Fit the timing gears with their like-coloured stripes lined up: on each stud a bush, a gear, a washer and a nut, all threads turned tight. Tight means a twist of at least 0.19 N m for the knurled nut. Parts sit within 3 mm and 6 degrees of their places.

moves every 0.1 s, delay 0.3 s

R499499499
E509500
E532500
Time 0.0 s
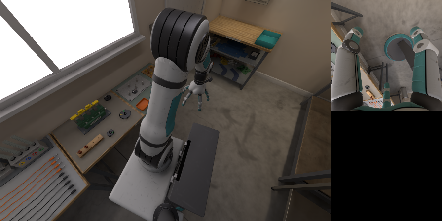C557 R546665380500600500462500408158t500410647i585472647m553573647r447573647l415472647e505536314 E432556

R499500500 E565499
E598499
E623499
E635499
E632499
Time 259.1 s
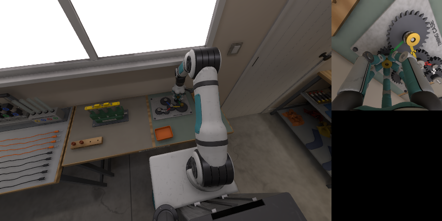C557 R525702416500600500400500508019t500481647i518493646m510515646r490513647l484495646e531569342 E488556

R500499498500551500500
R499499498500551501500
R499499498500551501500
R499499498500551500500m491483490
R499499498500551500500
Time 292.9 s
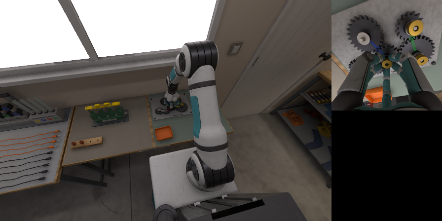C556 R510702398500600500563500422024t500480647i520494647m511517647r488515646l482494646e523560335 E488556

R501499499500448500500t500496500i503499500m503503500r497504501l496498501
R501499500500449500500t500498500m501502500
R501499500500449500500r500500501
R501499499500448500500
R501499499500448500500
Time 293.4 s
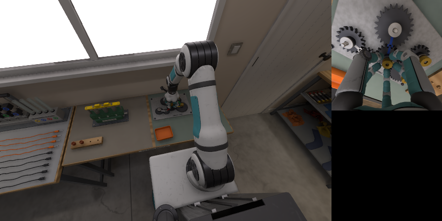C556 R510702398500600500600500510034t500475647i523492647m515520647r485520646l477493646e523560335 E488556

R501499499500449500500
R501499499500449500500
R501499499500448500500
R501499500500448500500
R501499500500448500500
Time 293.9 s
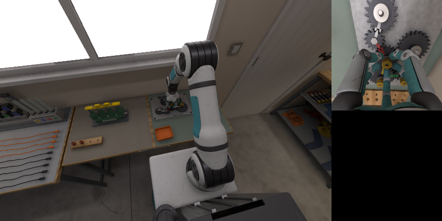C556 R510702398500600500547500588033t500475646i523492647m514520646r486519647l477492646e524560335 E488556

R501499499500449499500
R501499499500449499500
R501499499500448500500
R501500499500448500500
R501499499500448500500
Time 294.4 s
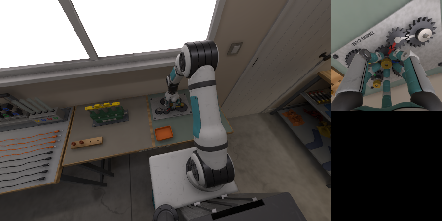C556 R510702398500600500451500587033t500475646i523492647m514520646r486519647l477492646e523560335 E488556

R501499499500448500500
R501499500500449500500
R501499499500449500500
R501499499500448500500
R501499499500448499500
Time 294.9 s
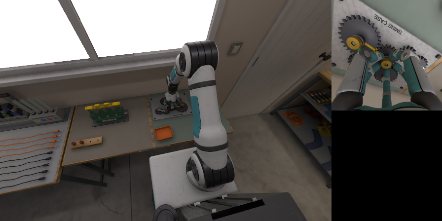C556 R510702398500600500400500507033t500475646i523492647m514520646r486519647l477492646e524560335 E488556

R501499499500449499500
R501499499500449500500
R501499499500448500500
R501499500500452500500
R501499500500459500500
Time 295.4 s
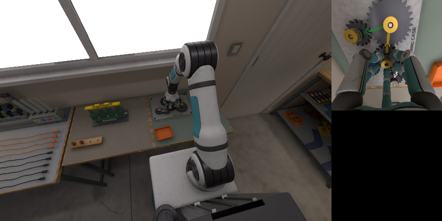C556 R511702398500600500440500420033t500475646i523492647m514520646r486519647l477492646e523560335 E488556

R501499499500473500500
hold
hold
Ri499501500r501499500
R501499500500503501500t500504500i496502500m498497500r503496500l503501500
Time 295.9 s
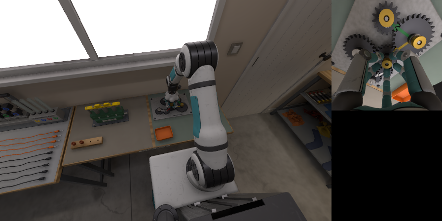C556 R510702398501600500497500400033t500475646i523492647m514520646r486519647l477492646e523560335 E488556

R501499500500509501500t500505500i495502500m498496500l504501500
R501499499500516500500t500505500i495502500m497496500r503495500
R501499499500530500500t500505500i495502500m497496500r504495500l504502500
R501499499500544500500t500505500i499500499m497496500r501499499l504502500
R501499499500550500500t500499500m499500500l504502500
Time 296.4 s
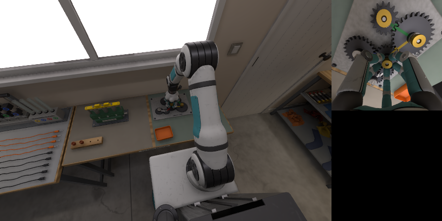C556 R510702398500600500483500401025t500480647i520494647m513517647r488516647l480493646e524560335 E488556

R500500499500551500500t500502499i496502498m498498499r503496498l502500499
R501500499500552500500t500508496i489504495m494492495r507490495l508502496
R501500499500552500500t500513494i483506492m490487492r510485492l514503492
R501499499500551500500t500515492i480507489m489484489r512483489l518505490
R501499499500551500500l517504490
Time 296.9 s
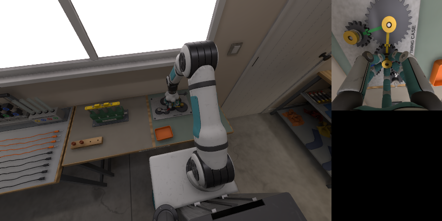C556 R510702398500600500411500454022t500480647i519493647m511515647r490515647l482495647e523561335 E488556

R501499499500551500500
R501499498501551501500m490486490
R501499498501551501500
R501499499500551500500
R500499499499551500500
